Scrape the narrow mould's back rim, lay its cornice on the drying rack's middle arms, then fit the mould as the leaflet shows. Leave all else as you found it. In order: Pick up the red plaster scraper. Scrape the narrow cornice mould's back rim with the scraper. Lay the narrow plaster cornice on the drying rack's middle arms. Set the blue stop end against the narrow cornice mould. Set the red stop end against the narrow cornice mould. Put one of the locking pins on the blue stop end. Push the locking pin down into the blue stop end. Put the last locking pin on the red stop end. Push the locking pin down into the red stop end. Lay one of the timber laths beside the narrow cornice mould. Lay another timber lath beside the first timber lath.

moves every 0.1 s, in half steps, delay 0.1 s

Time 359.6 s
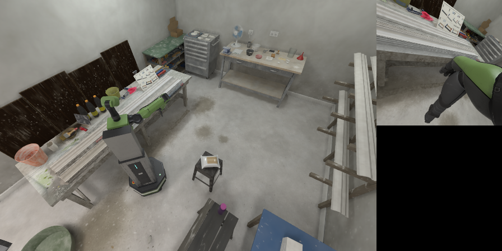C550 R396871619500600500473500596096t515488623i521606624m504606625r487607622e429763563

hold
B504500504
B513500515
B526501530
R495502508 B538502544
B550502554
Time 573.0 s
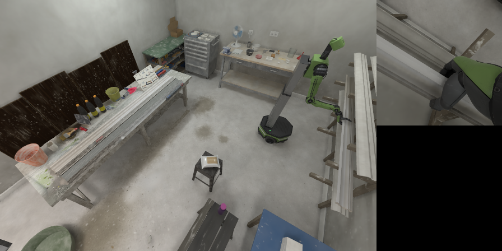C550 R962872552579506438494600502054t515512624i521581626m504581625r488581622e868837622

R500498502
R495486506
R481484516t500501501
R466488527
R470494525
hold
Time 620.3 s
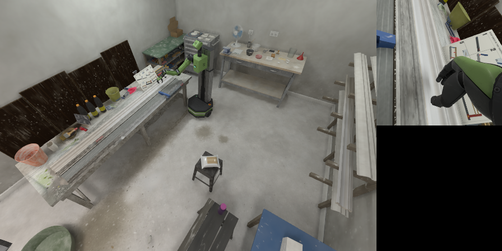C550 R367895829501597524403506478038t515520625i521573626m504573625r488574622e443873867

R504510600510534497500
R508504600512534497500
R512498597512532497500
R516494595514532499500
R516488593514532499500
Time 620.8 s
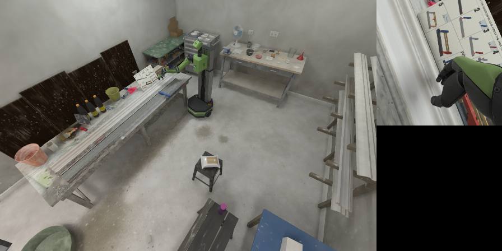C550 R368897856512594531401509511038t515520625i521573626m504573625r488574622e442872883

R516484591514532499500
R516480589516532499500
R512476589516532501500
R504472592516532501500
R496468593514532503500
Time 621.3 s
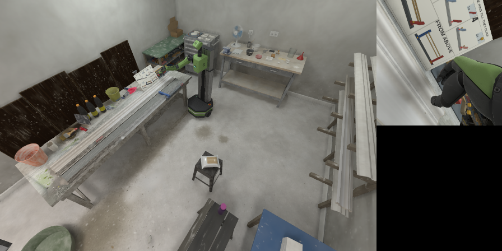C550 R372893881522590538409505541038t515520625i521573626m504573625r488574622e441866896

R482470594512530503500
R470474593508524503500
R457482590504518504500
R449490589500514504500
R447500587496510502500
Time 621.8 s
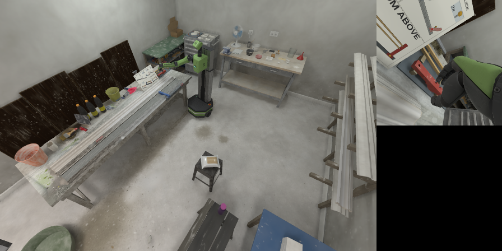C550 R365886906530587539423498563038t515520625i521573626m504573625r488574622e436856903

R447510587494504502500
R451520586492500505500
R459526582490498505500
R476518550
R491506515498498502500
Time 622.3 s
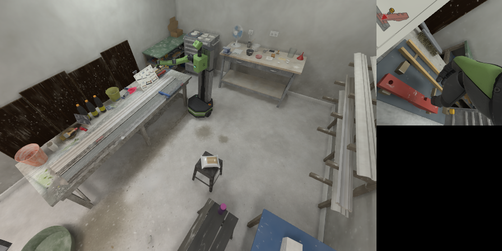C550 R352889930531590532426501568038t515520625i521573626m504573625r488574622e429846901

hold
hold
hold
hold
B496500502
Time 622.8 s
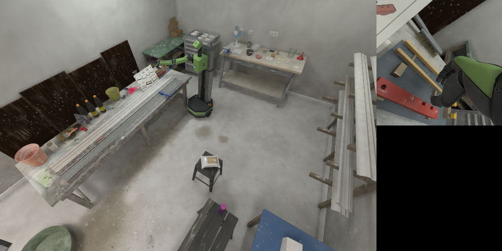C550 R350890932530590531426501567038t515520625i521573626m504573625r488574622e429845901

B484500507
B468500513
B456499518
B454499520
B458499517
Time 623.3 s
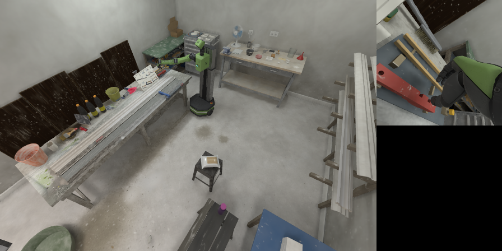C550 R358890934528590532423501564038t515520625i521573626m504573625r488574622e436845905

B471500511
B487500505
hold
hold
hold
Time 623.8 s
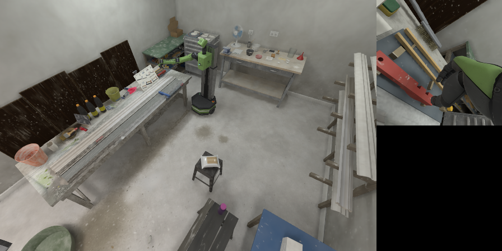C550 R363890935527590533421501561038t515520625i521573626m504573625r488574622e444845910

hold
R495520492496496502500 B500500500
R486544481494492504500
R484554477494492504500
R486550481492492505500
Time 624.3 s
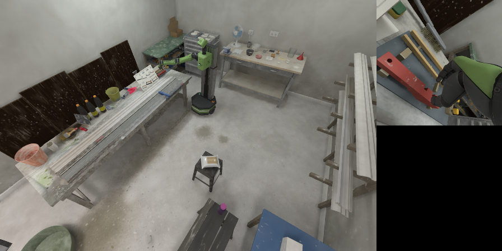C550 R361896933525592532419501559038t515520625i521573626m504573625r488574622e444846908

R493546489494494504500
R498544494497498506500
R500538498
R500528502498500504500
R500520502498500502500
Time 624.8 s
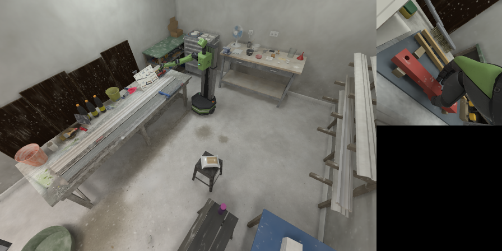C550 R360908930520594529417501556038t515520625i521573626m504573625r488574622e444849905

R500514500498500502500
R500506498
hold
R500500500
hold
Rt500505500i500495500m500497501r500495500
Ri500494500m500496501
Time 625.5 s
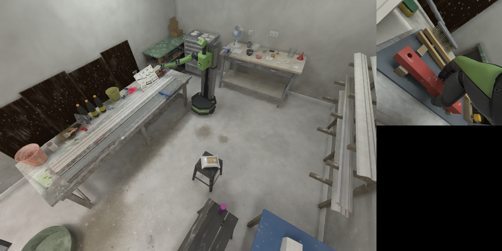C550 R360911931518594528417500556038t515520625i521573626m504573625r488574622e444850904

Rt500505500i500494500m500495500r500494500
Rt500505500i500494500m500494500r500494500
Rt500501500i500499500m500494500r500494500
Rm500494500r500500499
Rt501510498i500494499m500499499r500498499
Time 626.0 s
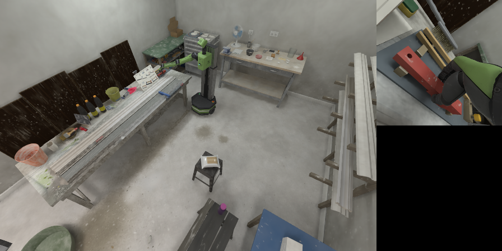C550 R360911931518594528417500556027t515524625i521567626m504566626r488566622e444849904

Rt502519495i500489497m500498498r500498499
R500498500t502524493i500487496m500496497
R500490498500500498500r500497499
R498476496502500498500m500495498
R498452498504500496500t501521494
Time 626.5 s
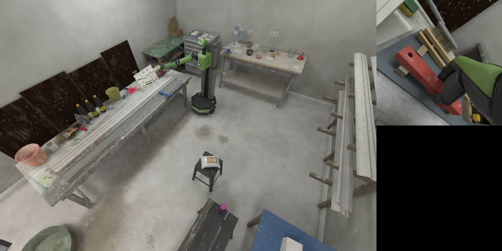C550 R360910930519594528417501556025t515526625i521566626m504566625r488566621e444849904

R500432500505500494500
R500428500
R500440498502500496500e495482506
R500466498
hold
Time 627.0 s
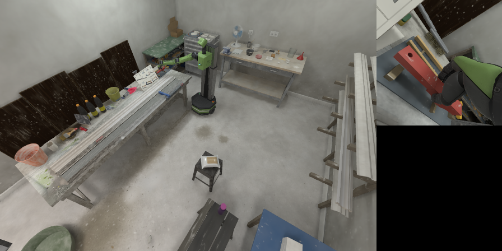C550 R359894930523592531417502556025t515526625i521565626m504566625r487565621e443844906

hold
hold
hold
R502498500
R504496476500496496500
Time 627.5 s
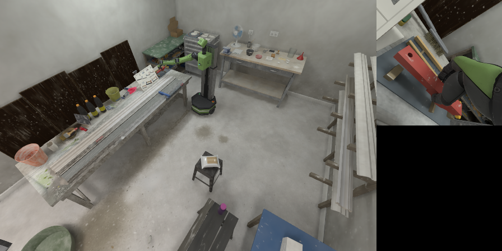C550 R359894930523592531417503556025t515526625i521565626m504566625r487565621e443845907

R508490433499486490500
R516486400499480486500
R521486392499478484500
R526484398499476484500
R530482399499476484500
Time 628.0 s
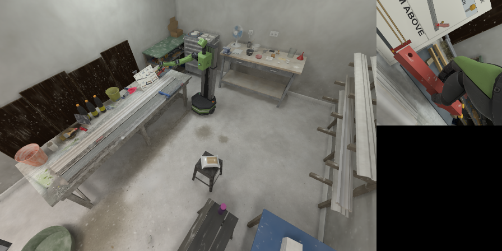C550 R363891909528590534410512542025t515526625i521565626m504566625r487565621e443849902

R534480399497476484500
R538480398497474484500
R540480400497474486500
R540480402495474490500
R542482400495472492500
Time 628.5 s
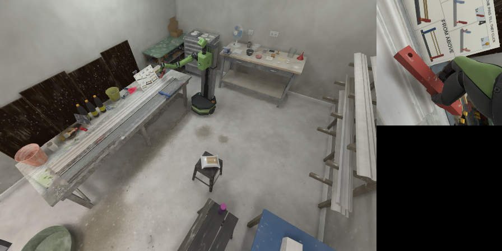C550 R374886882530587539405525519025t515526625i521565626m504566625r487565621e445855892

R542484402494470495500t500521494i499487496
R538490400492470497500
R531498397488468501500
R519506396487468507500
R509512397483470511500
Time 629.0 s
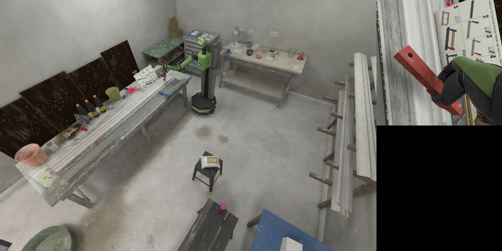C550 R383884855520590540404526489025t515526625i521565626m504566625r487565621e449862881

R501518398483472513500
R497522396481470514500
R497522396483470511500
R499520394485470511500
R505516393487468509500
